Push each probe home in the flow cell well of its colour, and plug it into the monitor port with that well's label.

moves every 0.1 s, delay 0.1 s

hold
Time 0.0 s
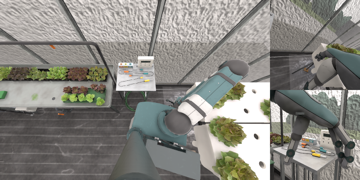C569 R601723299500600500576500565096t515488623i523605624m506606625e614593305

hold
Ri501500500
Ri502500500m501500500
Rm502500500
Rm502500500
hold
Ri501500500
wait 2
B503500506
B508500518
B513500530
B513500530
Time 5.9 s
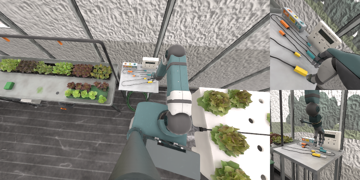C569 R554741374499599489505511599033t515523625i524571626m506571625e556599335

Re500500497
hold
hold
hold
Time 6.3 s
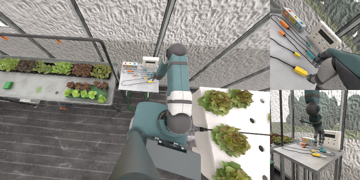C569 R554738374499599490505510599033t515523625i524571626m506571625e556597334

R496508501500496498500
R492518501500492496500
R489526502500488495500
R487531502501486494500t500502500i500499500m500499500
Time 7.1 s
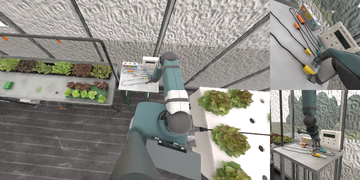C569 R549757375512599492483510598031t515524625i524570626m506570625e551615336

R500509500t500508498i500496499m500496499
R500505500t500501500i500499500m500499500
R500504499t501512497i499495499m500495498
Rt502520494i499490498m500491497
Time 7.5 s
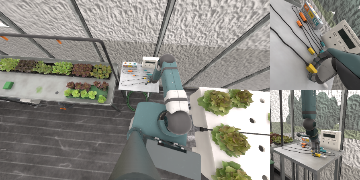C569 R549759376512599492483510598024t515528624i523567625m506567625e551617337

Rt503528489i499486496m500487495
Rt502524491i499486496
Rt502525490i498486496m499488495
Ri498486496
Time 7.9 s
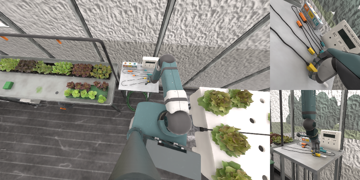C569 R548759376512599492483510598017t516533623i524564624m507564624e551618337

hold
Rm500488496
hold
R501499498500502501500t502522492i499489497m500490497
R502492497502504502500t502519493i499491497m499492497
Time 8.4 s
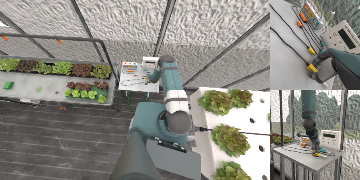C569 R548759375512599492483510598017t515532623i523564625m507564624e551617337

R501478500505508505500t502517494m499493497
R500464501508513509500t502515495i499492498m499493498
R497459506511516512500t501514495i499493498m500494498
R492461513514517515500t501514496
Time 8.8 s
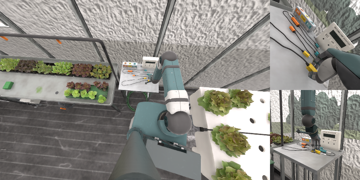C569 R548750375504600498495502600017t515532623i523564625m506564624e552610336

R485468521515517518500t501513496m500495498
R478476527515516520500
R474481530515514522500t501513496i499494498
R472484530515512523500
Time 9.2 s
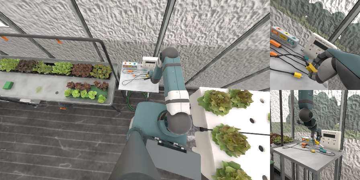C569 R541736385480595522522483596018t515531624i523564625m506564624e549604336

R471485529514510523500
R470484529514508524500
R468485528513507526500i500494499
R467485527512506527500
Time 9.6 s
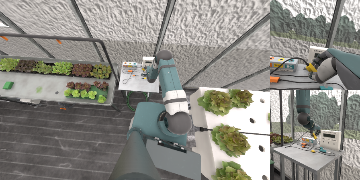C569 R527728399454576546545475586018t515531624i523564624m506564624e543610336

R466486526512504527500
R465486525511502527500
R465487525510501527500
R465490525509499527500
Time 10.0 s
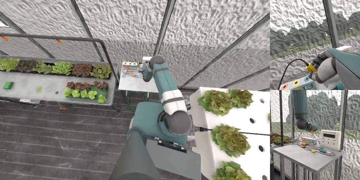C569 R511720411432543560559483579018t515531624i524564625m506564624e536620335

R469498524507498523500
R477510523504498515500
R486516519502499508500
R494515513501500503500
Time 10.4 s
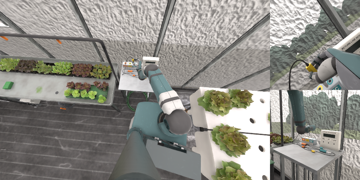C569 R496719423422511561561495579018t515531624i524564625m506564624e531641330

R499510507
R501505503
hold
hold
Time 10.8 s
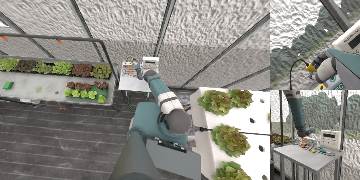C569 R495723426421510561561496579018t515531624i524564625m506564624e531647328

hold
hold
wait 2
R500499500e500498502
Rt502512496i499494498e499498503
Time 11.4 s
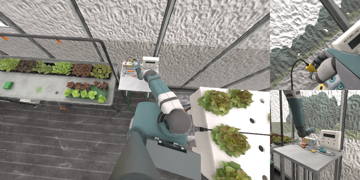C569 R495722426421510561561495579018t515531624i524564625m506564624e531646328

hold
Re499497505
Rt502514496i499493498e498497506
Re498497506
Re498497506
Re498497506
Re498497506
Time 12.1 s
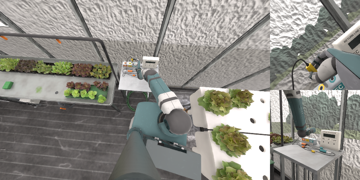C569 R495722426421510561561495579018t515531624i524563625m506564624e531645328

Re498496506
Re498496506
Re498496506
Re498496506
Re498496506
Re498496506
Re498496506
Re498496506
Re498496506
Re498496506
Re498496506
Re498496506
Re498496506
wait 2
R500491500
R500480500
R500468500
R500460500
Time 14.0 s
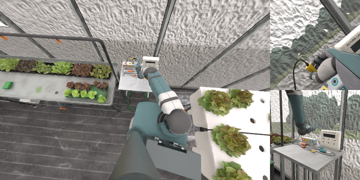C569 R495716426421510561561496579018t515531624i524563625m506564624e531640330

R499459500
R499465500
R499474500
R499482500
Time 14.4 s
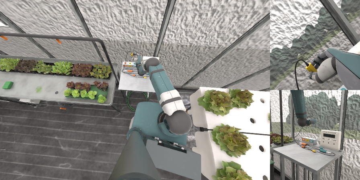C569 R496700426421510561561496579018t515531624i524563625m506564624e530622333

R499491500
hold
R500499500
hold
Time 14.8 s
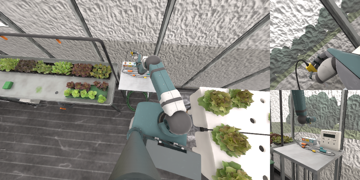C569 R495697426421510561561496579018t515531624i524563625m506564624e530617333

hold
hold
R500502500
R500507500500500500500e499507500
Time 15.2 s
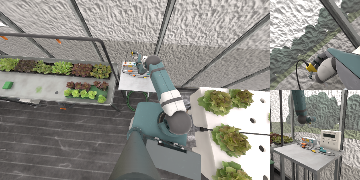C569 R495697426421510561561495579018t515531624i524563625m506564624e530617333

R500515499e500515500
R500522499e500522500
R500525500e500525500
R500524500e500524500
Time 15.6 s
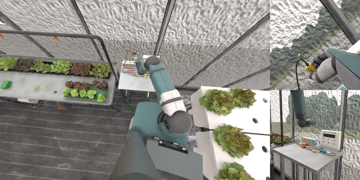C569 R495698426421510561561495579018t515531624i524563625m506564624e530617333

R500522500e500522500
R500520500e500521500
R500519500e500520500
R500517500e500517500
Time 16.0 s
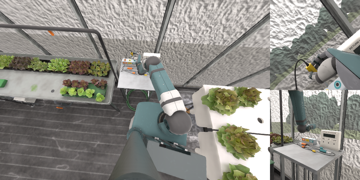C569 R495699426421510561561495579018t515531624i524563625m506564624e530619333

R501516500e500516500
R501514500e500514501
R500510500e499510501
hold
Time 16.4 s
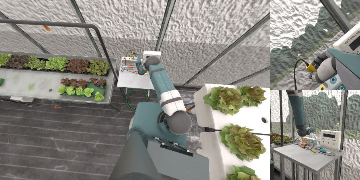C569 R495698426421510561561495579018t515531624i524563625m506564624e530618333

Rt503514496i499492498m500495499
hold
hold
hold
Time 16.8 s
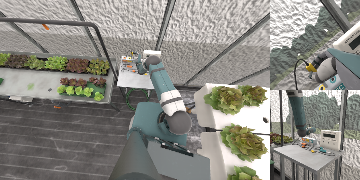C569 R495697426421510561561495579018t516531624i524563625m506564625e530617333

R497500503
R493499508499499499500
R488499511
R486499513498499499500
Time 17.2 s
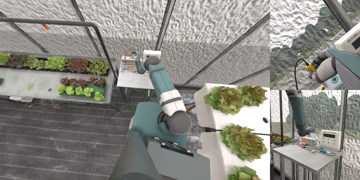C569 R492697429421511560560496580018t516531624i524563625m506564625e529619333

R488501512498499499500
R492503509499499499500
R496505505
R499506502
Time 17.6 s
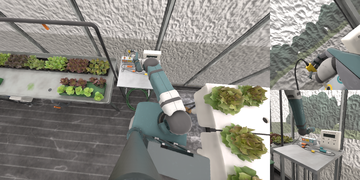C569 R488698433420513558559496581018t516531624i524563625m506564625e528621333

R500506501
R500505500
R501506499
R501505500
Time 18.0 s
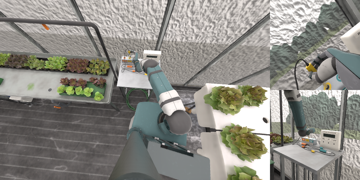C569 R488701433420513558558496581018t516531624i524563625m506564625e528624332

R500505500
R500505500
hold
R501501500
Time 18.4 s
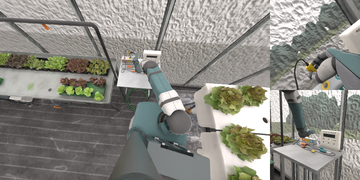C569 R488703433420513558558496581018t516531624i524563625m507564625e528627332

hold
hold
R500503500t502518494i498490497m499493498
R500506500t504531487i497484494m499487495
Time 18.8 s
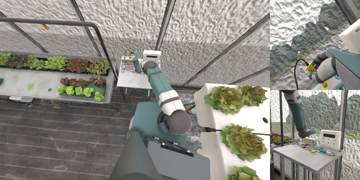C569 R488703433420513558559496581018t516531624i524563625m506564625e528627332

R500509500t505540480i497479492m499482492
R500512499i497479491
R500514499t505537481
R500519499t504538481i498478491
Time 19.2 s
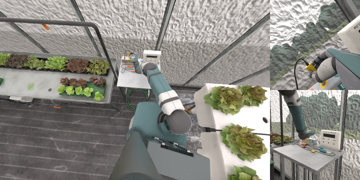C569 R488706434420512559558496581015t517533624i522563625m507563625e528631332

R500520500t505539479i499477491m499481491
R501523499i498479492
R501525499
R500525499
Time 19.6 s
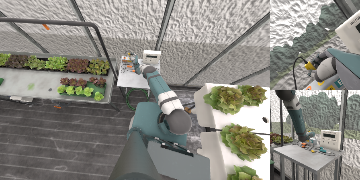C569 R487710435420511559559495581014t524533623i525563625m509562624e528638331

R501524499
R500516500
hold
hold
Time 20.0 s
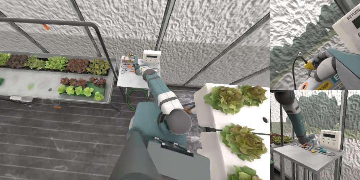C569 R487715434420512559558495581014t524533623i525562625m509562624e529644329

hold
R501505500t498521492i498489497m498490496
R501499500t499500500i500499500m500499500
R500498500t500498500i500502500m500502500
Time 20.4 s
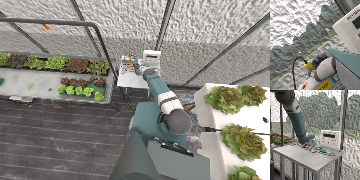C569 R488714434420513559559495581015t524532624i525563625m509562625e529643329

R501498499t500497500i500504500m501504500
R507495494499501500500t498493500i500508500m500508500
R516492489499502499500t494492500i499507500m498507500
R527487481498503494500t493495500i499503500m498503500
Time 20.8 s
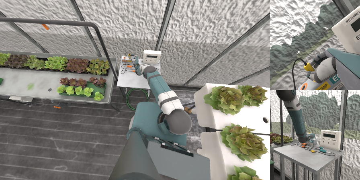C569 R490713432421514559559497580027t523527624i525569625m509568625e529638330

R535482475497503489500t494499500m498500500
R536478473494502482500i500499500
R535477474491501476500t498500500
R535476478489499473500
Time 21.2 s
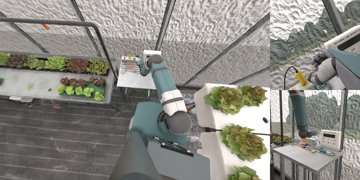C569 R506706421428534560561489579032t516524624i524570625m507570625e533616334

R534476483488497473500
R533477487487496474500
R533477490486494474500m500501500
R534477492486493475500
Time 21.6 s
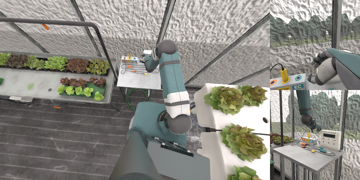C569 R523696413449573546549481585032t516523624i524570625m507570625e542584330

R535477493485491476500
R534477492484490477500
R533477491484488479500i500501500
R533478491483487480500
